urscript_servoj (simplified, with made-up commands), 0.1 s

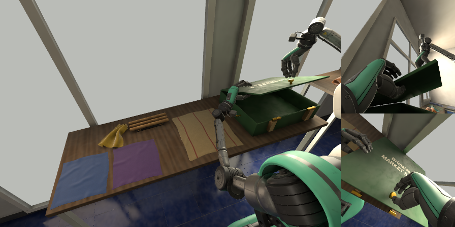R joints 111 47 -70 82 -92 110 -146, 518 -251 289, -43 0 -90, 90 1 -43, 14, tips 16 31 124, 21 62 126, 4 59 125, -12 54 122, -28 56 109. L joints 42 6 -24 78 135 -45 -62, 576 -75 219, 0 -100 -1, -51 1 -86, 30, tips 15 -23 125, 21 -67 125, 4 -67 125, -12 -68 122, -27 -70 109. Torso joints 223. Base. Camera -29 514 700, 75 -17 -63, -29 -95 -8
right: servoj([1.9306, 0.8207, -1.2189, 1.4265, -1.6094, 1.9249, -2.5434])
right: rq_move(217)
right: set_thumb([0.016, 0.031, 0.124])
right: set_index([0.021, 0.062, 0.126])
right: set_middle([0.004, 0.059, 0.125])
right: set_ring([-0.012, 0.054, 0.122])
right: set_little([-0.028, 0.056, 0.109])
left: servoj([0.7289, 0.0986, -0.4162, 1.3542, 2.3628, -0.7831, -1.0788])
left: rq_move(177)
left: set_thumb([0.015, -0.023, 0.125])
left: set_index([0.021, -0.067, 0.125])
left: set_middle([0.004, -0.067, 0.125])
left: set_ring([-0.012, -0.068, 0.122])
left: set_little([-0.027, -0.070, 0.109])
set_torso([0.223])
set_base([0.000, 0.000, 0.0000])

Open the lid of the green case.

right: servoj([1.9567, 0.8286, -1.2589, 1.4287, -1.5857, 1.9082, -2.5416])
right: rq_move(193)
right: set_thumb([0.016, 0.026, 0.124])
right: set_index([0.021, 0.068, 0.126])
right: set_middle([0.004, 0.066, 0.125])
right: set_ring([-0.012, 0.063, 0.122])
right: set_little([-0.028, 0.064, 0.109])
left: servoj([0.7296, 0.0901, -0.4117, 1.3487, 2.3677, -0.7857, -1.0854])
left: rq_move(214)
left: set_thumb([0.015, -0.026, 0.124])
left: set_index([0.021, -0.068, 0.125])
set_torso([0.224])
set_base([0.000, 0.000, -0.0001])
